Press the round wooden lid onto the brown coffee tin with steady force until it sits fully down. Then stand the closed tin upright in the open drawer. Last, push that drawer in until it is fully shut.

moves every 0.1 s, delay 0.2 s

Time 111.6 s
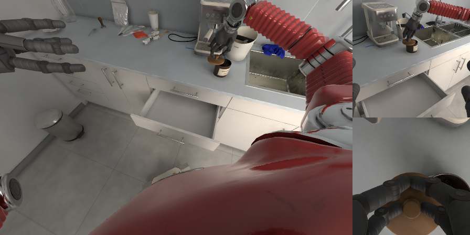C558 R560591412495593537599500512000t518493646i518506646m482518647r482482647e611549325 L439535320578527556559498419126t518574647i518426647m482426647r482574647e383588244

R524499498500513499500
R517498498500510499500i500496498
R512498499500507500500
hold
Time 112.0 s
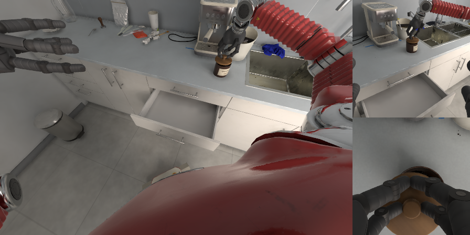C558 R569591412503593538600500493000t518493646i518506646m482518647r482482647e614548323 L439535320578527556559498419126t518574647i518426647m482426647r482574647e383588244

hold
hold
hold
hold
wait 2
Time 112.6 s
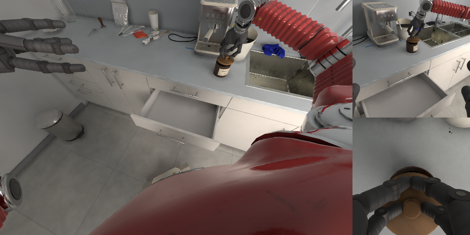C558 R571591412504593538600500490000t518492646i518505646m482518647r482482647e614548323 L439535320578527556559498419126t518574647i518426647m482426647r482574647e383588244

hold
R501499499
hold
hold
hold
Ri500497499
hold
hold
hold
hold
hold
Ri500496498
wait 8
Ri500497499
hold
hold
R501501503
R501504507i500496498
R501508509
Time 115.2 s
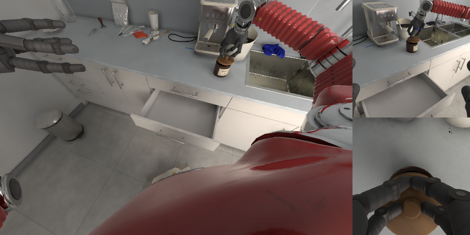C558 R571591412504593538600500490000t518493646i518506646m482518647r482482647e614548323 L439535320578527556559498419126t518574647i518426647m482426647r482574647e383588244

R501510507
R501510503
R501508500i500496499
R501507500
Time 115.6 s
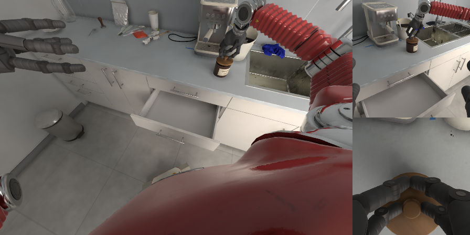C558 R571595416504593537600500490000t518492646i518505646m482518647r482482647e612550324 L439535320578527556559498419126t518574647i518426647m482426647r482574647e383588244

R501506500
R500507500i500497498
R500509500
R500511501
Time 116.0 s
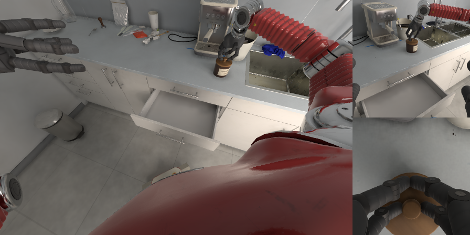C558 R572597416503592538600500490000t518492646i518505646m482518646r482482646e613550324 L439535320578527556559498419126t518574647i518426647m482426647r482574647e383588245

R500512501
R501513501i500496499
hold
R501509500
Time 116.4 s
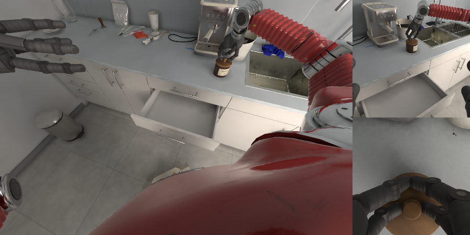C558 R572598417503592538600500490000t518492646i518506646m482519646r482482646e612551325 L439535320578527556559498419126t518574647i518426647m482426647r482574647e383588245

R500505500
R500500499
R500495499
R501492499
R500490499
